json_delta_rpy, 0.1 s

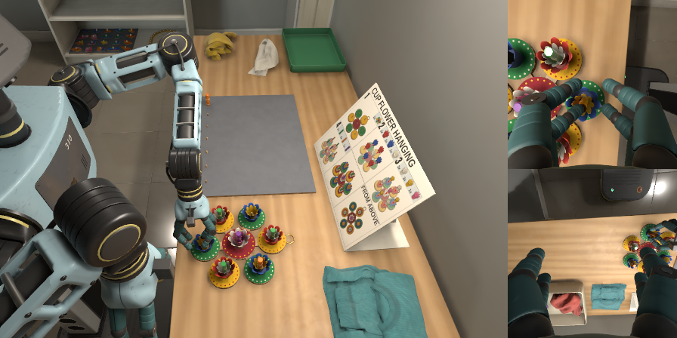R 351 -301 363, 0 0 -100, 0 100 0, 112, tips 19 -66 131, 19 66 131, -19 66 131, -19 -66 131. L 376 -49 84, 5 -38 -93, -99 -11 -1, 24, tips 19 20 131, 19 -20 131, -19 -19 129, -19 20 131. Base. Camera 491 -485 881, 4 65 -76, 100 -2 3

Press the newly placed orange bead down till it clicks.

{}
